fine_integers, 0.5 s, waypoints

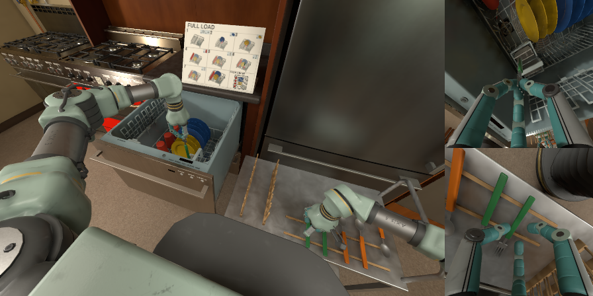R 414 -225 225, 0 -1 -100, 0 100 -1, 34, tips 0 -25 147, 21 13 147, -21 12 147. L 557 387 390, -1 0 -100, 100 0 -1, 0, tips 0 10 147, 6 -3 147, -6 -4 146. Base. Head 20 48. Camera 101 28 920, 63 23 -75, 34 -94 0
41415,-22548,22525,-13,-31405,123,3369,0,-2537,14699,2136,1256,14653,-2111,1220,14655,55697,38730,38965,-22220,-22143,73,0,0,1002,14675,562,-348,14659,-597,-356,14619,0,0,0,3494,8362

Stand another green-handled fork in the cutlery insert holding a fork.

41364,-22520,22467,-11,-31397,115,3345,0,-2534,14703,2098,1274,14664,-2075,1200,14626,55715,38707,37321,-22233,-22168,40,0,0,-46,14152,-790,524,13767,689,424,13737,-3,10,14,3495,8361
